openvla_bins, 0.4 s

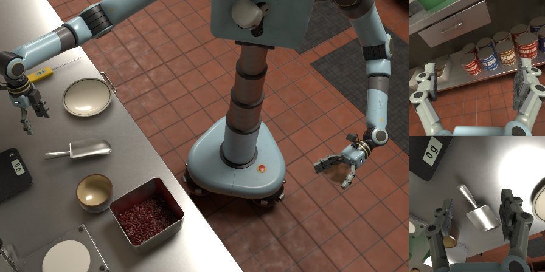R -533 -40 1376, 6 69 72, 23 -71 66, 68. L 420 145 1466, -77 61 -18, -50 -41 76, 104. Camera 2168, 1 -54 -84

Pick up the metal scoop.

145 146 128 126 108 73 167 128 128 128 128 128 128 255
